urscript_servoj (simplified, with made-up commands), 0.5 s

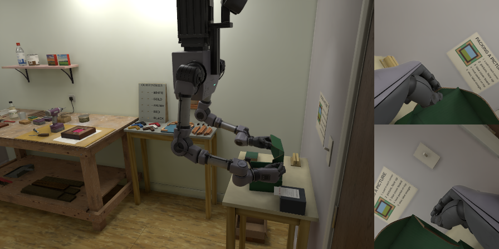R joints -9 11 91 119 -32 -19, 483 -135 186, 38 92 5, 92 -38 1, 0, tips 15 41 124, 21 53 126, 5 51 125, -11 40 61, -27 37 55. L joints -22 4 97 154 -20 -59, 427 123 187, 67 -74 5, -74 -68 0, 0, tips 14 -38 124, 21 -52 126, 5 -53 125, -11 -40 60, -27 -38 55. Torso joints 748. Base. Camera 524 -1380 811, -38 87 -32, 92 39 -4
right: servoj([-0.1505, 0.1923, 1.5797, 2.0839, -0.5612, -0.3230])
right: rq_move(255)
right: set_thumb([0.015, 0.041, 0.124])
right: set_index([0.021, 0.053, 0.126])
right: set_middle([0.005, 0.051, 0.125])
right: set_ring([-0.011, 0.040, 0.061])
right: set_little([-0.027, 0.037, 0.055])
left: servoj([-0.3879, 0.0756, 1.6958, 2.6900, -0.3497, -1.0297])
left: rq_move(255)
left: set_thumb([0.014, -0.038, 0.124])
left: set_index([0.021, -0.052, 0.126])
left: set_middle([0.005, -0.053, 0.125])
left: set_ring([-0.011, -0.040, 0.060])
left: set_little([-0.027, -0.038, 0.055])
set_torso([0.748])
set_base([0.000, 0.000, 0.0000])

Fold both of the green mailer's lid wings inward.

right: servoj([-0.0097, 0.2564, 1.4305, 2.0414, -0.8182, -0.3291])
right: rq_move(110)
right: set_thumb([0.015, 0.011, 0.124])
right: set_index([0.024, 0.081, 0.125])
right: set_middle([0.005, 0.082, 0.125])
right: set_ring([-0.011, 0.040, 0.066])
right: set_little([-0.027, 0.037, 0.059])
left: servoj([-0.3936, 0.1402, 1.7455, 2.4486, -0.3876, -0.7967])
left: rq_move(238)
left: set_thumb([0.014, -0.034, 0.124])
left: set_index([0.021, -0.058, 0.126])
left: set_middle([0.005, -0.057, 0.125])
left: set_ring([-0.011, -0.040, 0.062])
left: set_little([-0.027, -0.038, 0.056])
